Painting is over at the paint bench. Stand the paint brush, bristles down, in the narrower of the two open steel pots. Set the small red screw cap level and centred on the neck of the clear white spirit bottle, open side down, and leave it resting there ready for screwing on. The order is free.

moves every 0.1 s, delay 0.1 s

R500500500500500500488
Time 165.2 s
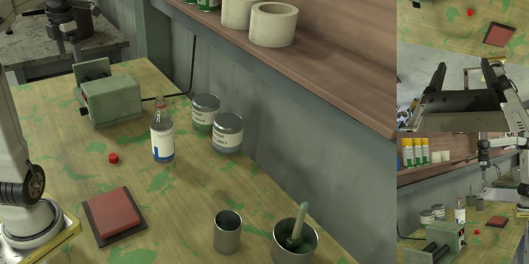C537 R412602472500600500577500436068

R501504500
R502510500
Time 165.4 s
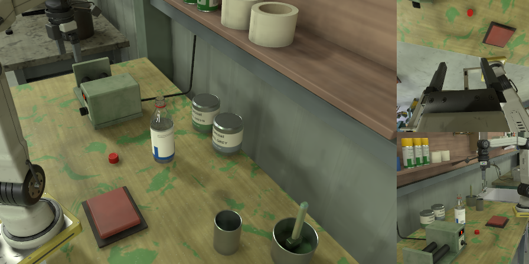C537 R412603472500600500577500436057

R505523500
R508536501
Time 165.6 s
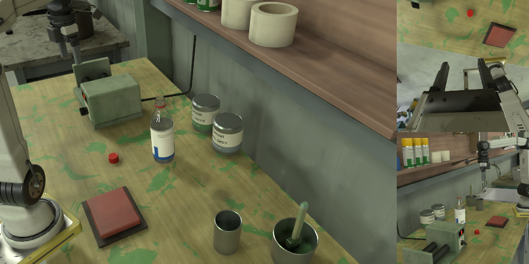C537 R413604472500600500577500436056

R510547501
R511553501
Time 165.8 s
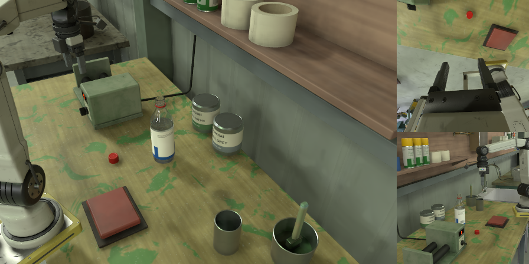C537 R415614473500600500577500436056

R511555501
R512555501
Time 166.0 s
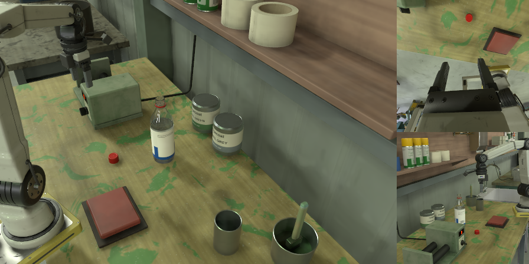C537 R416623473500600500577500436056

R512556501
R512556501
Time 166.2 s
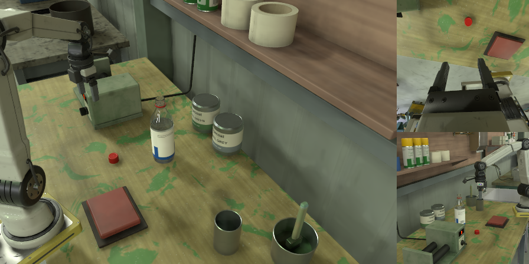C537 R420637473500600500577500436056

R511556501
R512555501
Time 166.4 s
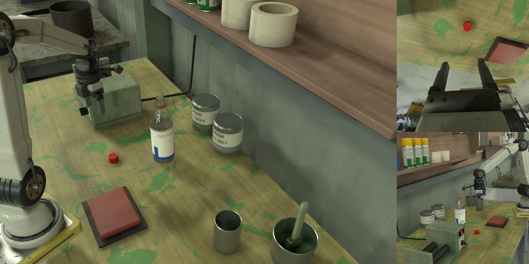C537 R422649473500600500577500436056

R512555500
R510555501
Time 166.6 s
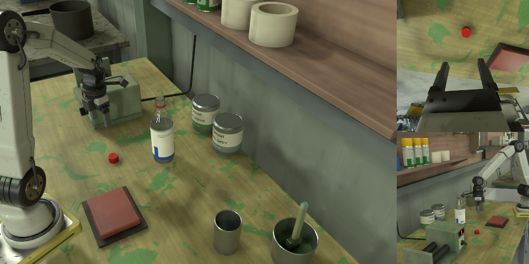C537 R425661473500600500577500436056

R508554501
R507550501
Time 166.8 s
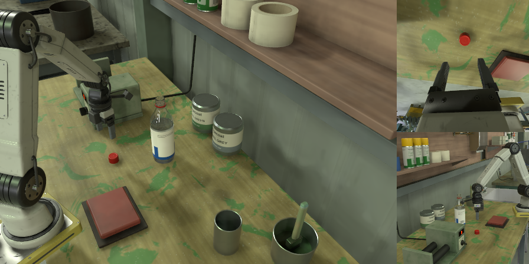C537 R427673474500600500577500436056

R504539500
R502526500
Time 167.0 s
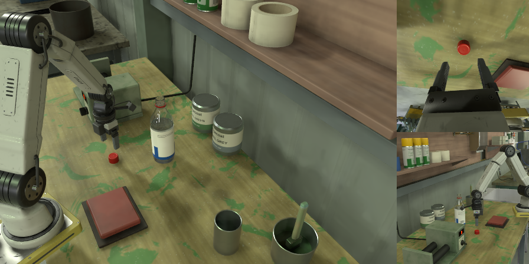C537 R428683474500600500577500436056

R501514500
hold
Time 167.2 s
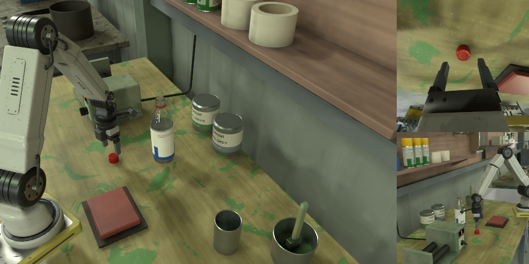C537 R428688474500600500577500436056

hold
hold
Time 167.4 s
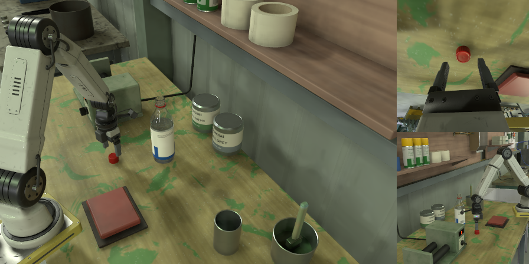C537 R428688474500600500577500436056

hold
R500504500
R500510500
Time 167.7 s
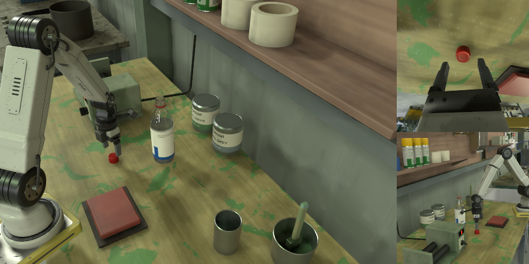C537 R428688474500600500577500436056

R500516499
R500519499
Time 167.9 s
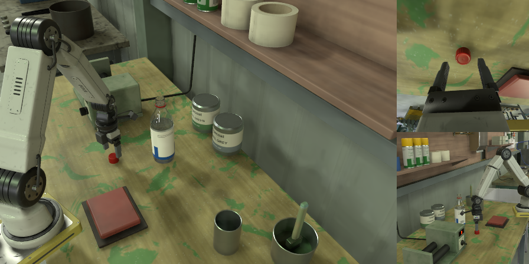C537 R428690474500600500577500436056

R500516500
R500511500
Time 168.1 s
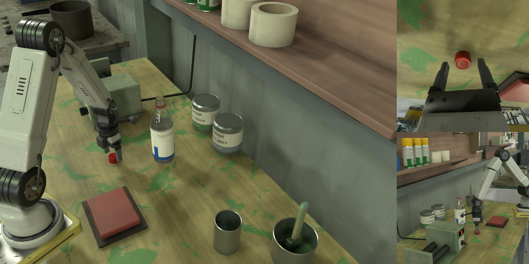C537 R428695473500600500577500436056

R500506500
hold
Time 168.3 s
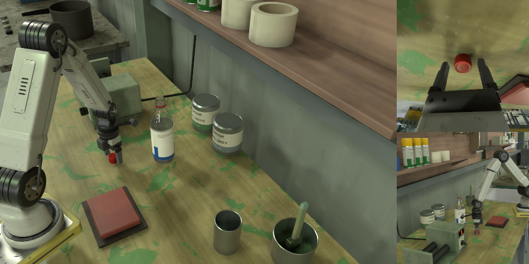C537 R428697473500600500577500436056

hold
R500500500500500500460
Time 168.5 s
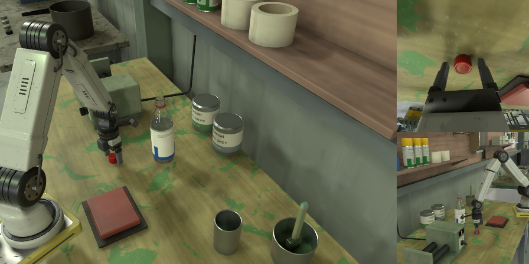C537 R428697474500600500577500436056

R500500500500500500460
R500500500500500500460
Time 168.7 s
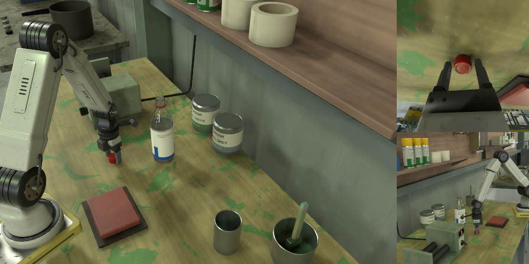C537 R428697474500600500577500436035

R500500500500500500490
R500500500500500500490
R500500500500500500490
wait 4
R500493500
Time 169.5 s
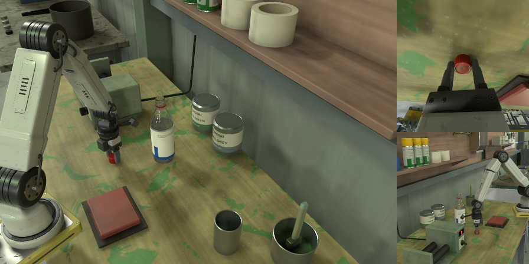C537 R428697474500600500577500436033

R501485500
R504472500
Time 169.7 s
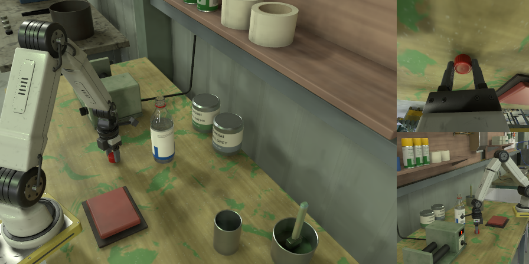C537 R428695474500600500577500436033

R507461500
R512453501
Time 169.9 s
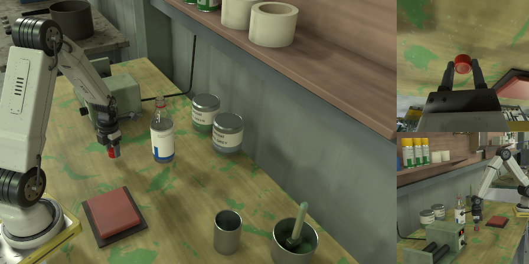C537 R429689474500600500577500436033

R517450502
R521449502
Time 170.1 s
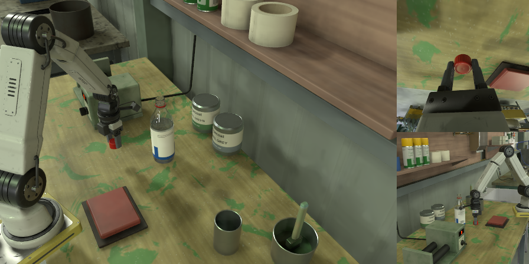C537 R431681474500600500577500436033

R523449502
R525450503
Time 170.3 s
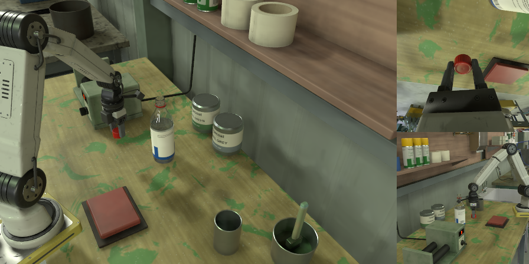C537 R437668474500600500577500436033

R526451503
R526451502
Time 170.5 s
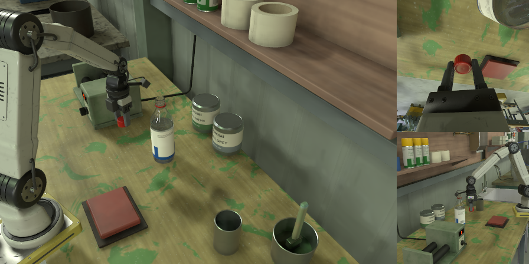C537 R442657475500600500577500436033

R526452502
R531456503
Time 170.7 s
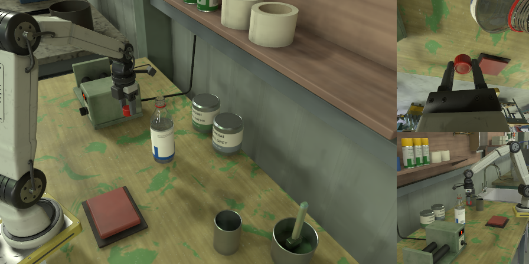C537 R448647475500600500577500436033

R537462504
R542475504
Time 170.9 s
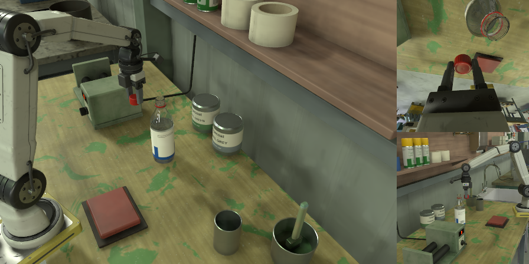C537 R454637476500600500577500436033

R542488504
R532497503
